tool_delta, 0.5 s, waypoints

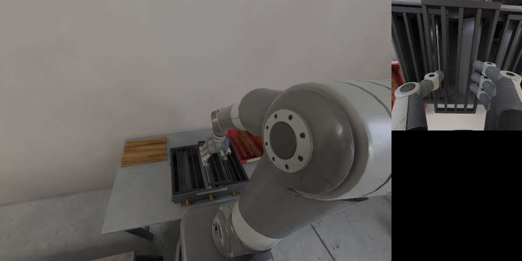R 101 620 392, -2 100 0, -99 -2 -17, 61, tips 0 -41 175, 30 43 178, 0 43 178, -30 43 178. Base. Camera 788, 0 72 70, 100 0 0

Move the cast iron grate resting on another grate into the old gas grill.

R500539514500500500485t500529492i500484497m500484497r500484497 B500500500
